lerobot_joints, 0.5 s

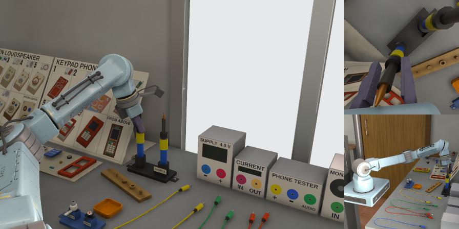R joints -57 93 -117 80 54 118 152, 655 224 145, 30 -19 -93, -54 -84 0, 32. Torso joints 500. Camera -170 -381 568, 80 48 -35, 52 -85 2
{"j1.pos": -57.4, "j2.pos": 92.9, "j3.pos": -117.1, "j4.pos": 79.6, "j5.pos": 54.2, "j6.pos": 117.6, "j7.pos": 152.2, "grip.pos": 45, "t1.pos": 499.7}

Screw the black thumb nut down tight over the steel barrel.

{"j1.pos": -58.7, "j2.pos": 88.7, "j3.pos": -118.1, "j4.pos": 79.4, "j5.pos": 48.5, "j6.pos": 120.3, "j7.pos": 150.1, "grip.pos": 45, "t1.pos": 495.2}
